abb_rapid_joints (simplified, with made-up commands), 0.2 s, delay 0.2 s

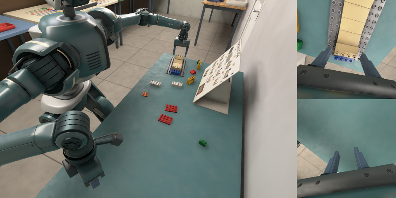R joints 119 106 -109 130 -90 101 -24, 270 -421 151, 0 0 -100, 77 -64 0, 39. L joints 85 68 -97 53 -86 79 -108, 461 616 63, 0 3 -100, -100 4 0, 77. Torso joints 323. Base. Camera 445 -595 632, -12 74 -66, 98 21 5
T_ROB_R: MoveAbsJ [118.5,105.6,-109.2,130.5,-90.2,101.1,-23.8], v10, fine, tool0;
T_ROB_R: g_MoveTo 38.9;
T_ROB_L: MoveAbsJ [85.0,68.1,-97.3,52.7,-86.1,79.0,-107.8], v10, fine, tool0;
T_ROB_L: g_MoveTo 77.0;
Set_torso [322.8];
Set_base [0.0,0.0,0.0];

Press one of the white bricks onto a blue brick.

T_ROB_L: MoveAbsJ [88.8,71.4,-96.2,67.5,-89.5,83.1,-96.6], v300, fine, tool0;
T_ROB_L: g_MoveTo 81.9;
Set_base [-0.1,0.0,0.0];
